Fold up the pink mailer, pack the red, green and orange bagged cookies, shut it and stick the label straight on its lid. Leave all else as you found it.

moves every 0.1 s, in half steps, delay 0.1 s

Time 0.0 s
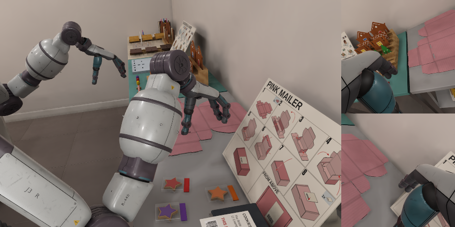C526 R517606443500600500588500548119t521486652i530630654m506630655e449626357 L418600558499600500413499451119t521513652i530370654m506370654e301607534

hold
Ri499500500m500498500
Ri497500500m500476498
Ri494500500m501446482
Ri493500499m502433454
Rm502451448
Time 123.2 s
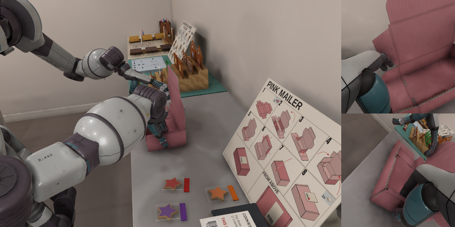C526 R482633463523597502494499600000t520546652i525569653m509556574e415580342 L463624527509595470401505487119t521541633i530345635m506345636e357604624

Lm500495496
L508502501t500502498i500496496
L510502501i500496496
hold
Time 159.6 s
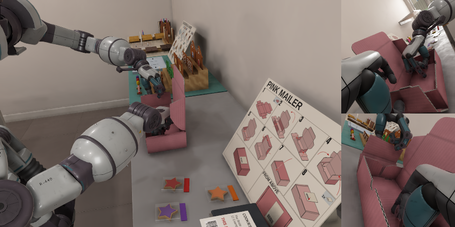C526 R482636485508594533544467583000t529554600i528550649m508554593e405599350 L475617523526589463450545574026t524474633i525410635m508446593e368570642

L513480429481508487500
L515492427483504489500
L515504429484500493500e528542468
Ri499501501 L512516443486500493500e520538471
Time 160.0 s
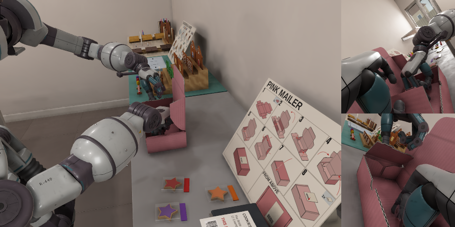C526 R482636485508594533544467583000t529554600i528550649m508554593e405599350 L477613507531581450458559569026t524474633i525410635m508446593e373579636

L508522464490500495500
L505518490494500498500
Ri499502501 L501506514t501500501
L497496544502500502500
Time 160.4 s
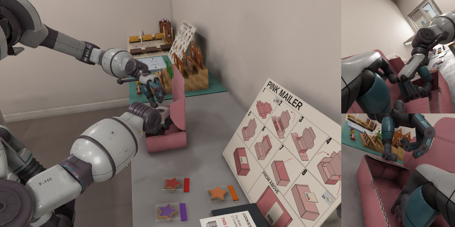C526 R482636485508594533544467583000t529554600i528550649m508554593e405598350 L478615501533577445460564566025t524473633i525410635m508446593e376585632

Ri499502501 L493492570508500505500
Ri499503501 L490492584512500505500
L490496586514502507500t500502500e463450538
Ri499504502 L488502585518502505500
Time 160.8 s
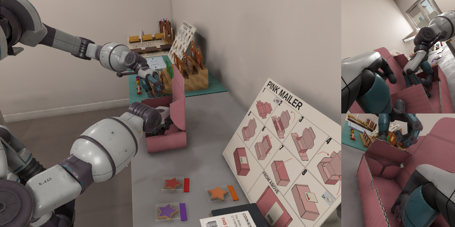C526 R482636485508594533544467583000t529554600i528550649m508554593e405598350 L475613516531581451458558570025t524473634i525410635m508446593e369579637

L486506585520498501500
L478506585518498499500
Ri498505502 L472504586516498499500t500499500
L470502586516498499500
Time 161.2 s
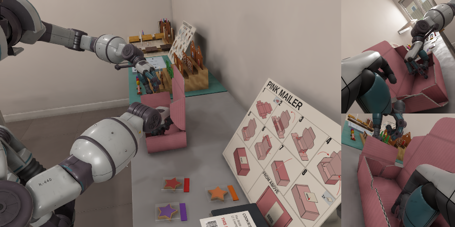C526 R481636484508594533544467583000t529553600i527551650m508554593e405598350 L471614535531587462458549576026t524475634i525410635m508446593e359568645

Ri498505502 L473502580516496499500
Ri498506502 L485502549
L499502518
Ri498507503
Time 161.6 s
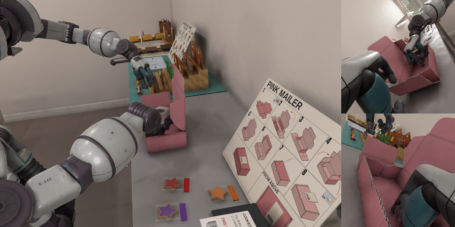C526 R481636484508594533544467583000t529554600i527551650m508554593e405598350 L465613548533589470457543579026t524474634i525410635m508446593e348557650

hold
hold
hold
Lt500501501i499499502
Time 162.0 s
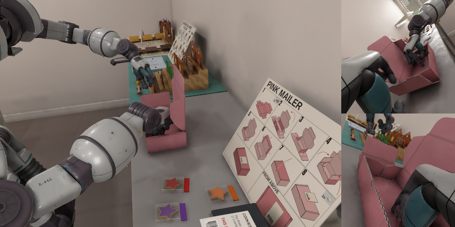C526 R481636484508594533544467584000t529554600i527551650m508554593e405598350 L465613548533590470457542579026t524474634i525410635m508446593e348557650

Ri498507503 Lt500506509i498491511
Lt501520518i497476518
Ri498508503 Lt501532517i498469515
Lt498531509i499476506
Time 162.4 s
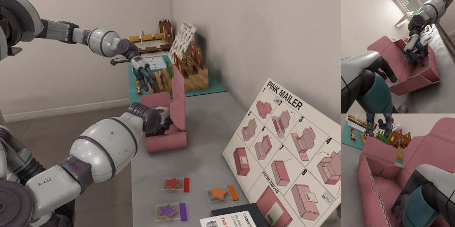C526 R481636484508594533544467584000t529553600i527551651m508554593e405598349 L465613548533590470457542579057t525493651i521385654m508446593e348557650

Ri497509503
Ri497512503 Lt497507499i500494498
Rt500502499i497512503 Lt498503499i500496499
Ri496512503
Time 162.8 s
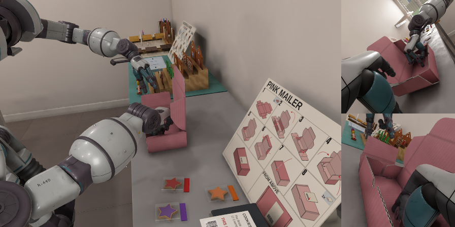C526 R481637484508594533544467584000t529552601i527554652m508554593e405598349 L465613548533590470457542579083t522512652i521371653m508446593e348557650

Ri496513503
Ri496514503
L504504506500502502500t500493501i500503501e502492502
Rt501502499i496515504 L499504512500504502500t500489501i500506502
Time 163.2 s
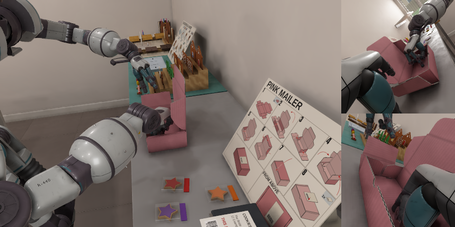C526 R481637484508594533543467584000t529552601i527555652m508554593e405598349 L465613548533590470457542580084t522513652i521371653m508446593e348557650

Ri496516504 L499504520502504500500t500487501i500509502
Ri496513503 L499508522504502500500t500489500i500511501
Rt500502499i496513503 L503508522504498498500t500489500i500511500
Ri496513503 L503512522506498498500t500489500i500510500
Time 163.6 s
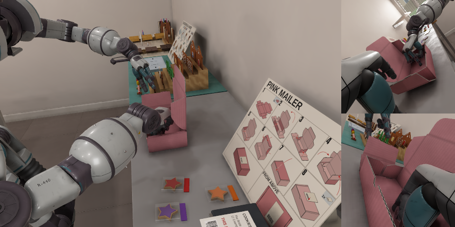C526 R481637484508594533543466584000t529552601i526556652m508554593e405598349 L464614553533590472458541581060t522496653i521385655m508446593e346554651

Rt500502499i496514503 L503518518506498500500t500489500i500509500
L505522512506498500500t500489500i500510500
Ri496515504 L506526504504498498500t500489500i500510500
L506526498504498496500t500490500i500510500
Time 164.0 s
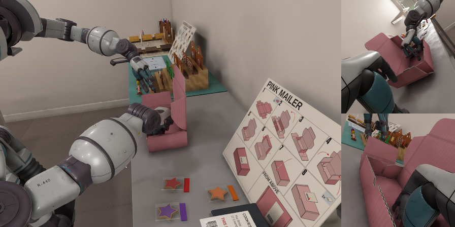C526 R481637484508594533543466584000t529552601i526556652m508554593e405598349 L464617555534591476457538582043t522484653i521395655m508446593e345553651

Rt501502499 L506528494t500491500i500510500
Ri495517504 L509528493t500499500i500506500
Rt500502499 L511526489t499499500i500505500
Ri495517504 L511520485t500502500
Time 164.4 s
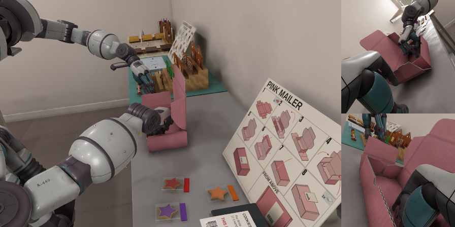C526 R481637484508594534543466584000t530553600i526559653m508554593e405598349 L464622554535591477457537582030t522477653i522406655m508446593e346556650

L512514477t500493499i501509499m500500499
Ri496515503 L512508471t500499500i500503500m500500501
L512504467t500498500i500503500m500500501
L512498465i500498500m500500501
